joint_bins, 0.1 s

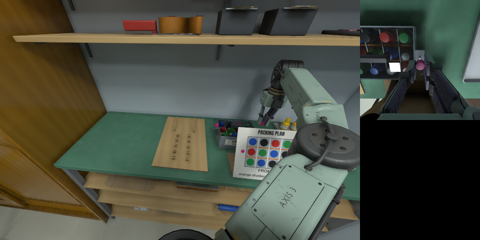R joints 56 109 -93 47 -74 101 -8, 786 -349 148, 0 0 -100, -1 -100 0, 16. Torso joints 602. Base. Camera 243 9 527, 80 9 -60, 11 -99 0

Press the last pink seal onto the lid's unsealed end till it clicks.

130 126 127 133 127 125 130 0 128 128 128 128
